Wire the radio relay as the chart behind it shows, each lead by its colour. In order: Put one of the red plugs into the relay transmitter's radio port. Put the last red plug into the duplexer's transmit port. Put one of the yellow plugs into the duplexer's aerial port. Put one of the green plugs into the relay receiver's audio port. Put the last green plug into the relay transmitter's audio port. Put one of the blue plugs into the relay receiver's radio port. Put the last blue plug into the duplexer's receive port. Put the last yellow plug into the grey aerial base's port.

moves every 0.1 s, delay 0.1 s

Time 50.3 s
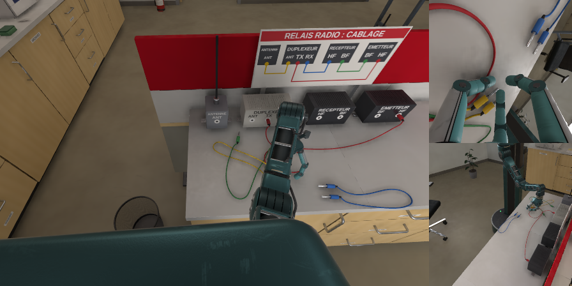C552 R564656344520582447494447416023t500481652i517510652m483510653e531616300 E586552

R498496510
R499491503501500499500t500497501
R498485500501499495500t500500501
R494481500502498490500t500501500
R484482504502498486500
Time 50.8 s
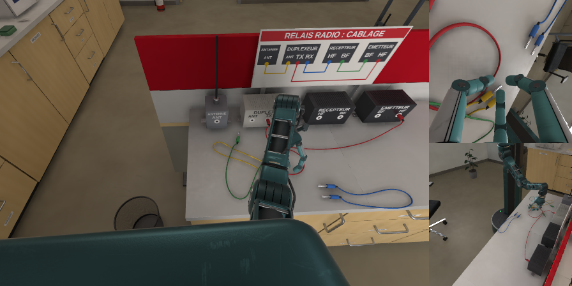C552 R563650347527581449491449415024t500479653i517510652m483510653e529615301 E586552

R474487508502498484500
R469493511502498483500
R468498512502498482500
R468499511502498482500
R469501510502498483500
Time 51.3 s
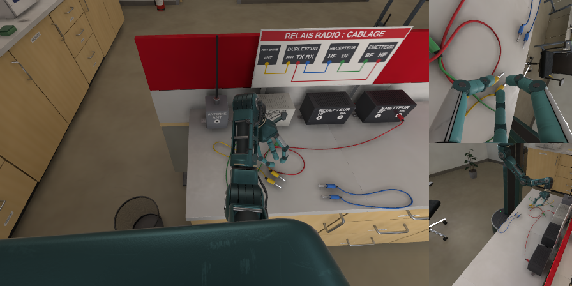C552 R548646353553571453480457412024t500479653i517510652m483510653e512618301 E586552

R477503507501498487500
R486504505501498492500
R494503502501499496500
hold
hold
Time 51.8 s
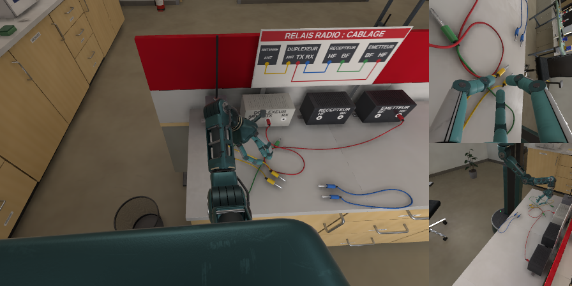C552 R541647355564563456476462411024t500479653i517510652m483510653e505619301 E586552

hold
hold
R505502496500501501500
R511503491501501502500
R519505484502501503500
R523507480502502504500
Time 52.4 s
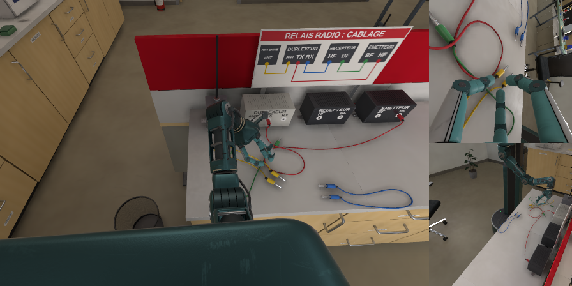C552 R544648352562565456476462411024t500479653i517510652m483510653e508622297 E586552

R521510482502502504500
R515512487502501503500
R508513493
R503512498
R500508500
